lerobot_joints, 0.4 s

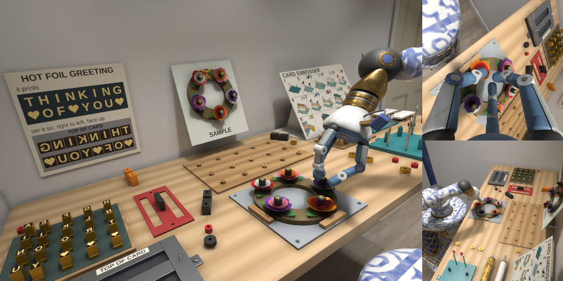R joints 92 69 115 134 -32 64 15, 327 56 99, 2 61 -79, 89 35 29, 16, tips 0 -20 147, 7 4 141, -17 9 146. Torso joints 426. Base. Camera 54 457 344, 83 -45 -32, -50 -86 -9
{"j1.pos": 92.5, "j2.pos": 69.5, "j3.pos": 114.7, "j4.pos": 134.5, "j5.pos": -32.2, "j6.pos": 64.4, "j7.pos": 14.8, "grip.pos": 11, "thumb_x.pos": 0.0, "thumb_y.pos": -20.0, "thumb_z.pos": 146.6, "index_x.pos": 7.1, "index_y.pos": 4.2, "index_z.pos": 140.6, "middle_x.pos": -17.4, "middle_y.pos": 9.3, "middle_z.pos": 145.9, "t1.pos": 426.4, "forward.pos": 0.0, "left.pos": 0.0, "turn_left.pos": 0.0}

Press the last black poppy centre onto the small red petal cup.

{"j1.pos": 90.1, "j2.pos": 45.5, "j3.pos": 121.0, "j4.pos": 122.3, "j5.pos": -28.0, "j6.pos": 77.3, "j7.pos": 28.6, "grip.pos": 17, "thumb_x.pos": 0.0, "thumb_y.pos": -20.6, "thumb_z.pos": 146.4, "index_x.pos": 17.3, "index_y.pos": 10.3, "index_z.pos": 146.5, "middle_x.pos": -17.2, "middle_y.pos": 10.3, "middle_z.pos": 146.8, "t1.pos": 426.3, "forward.pos": 0.1, "left.pos": 0.0, "turn_left.pos": 0.0}
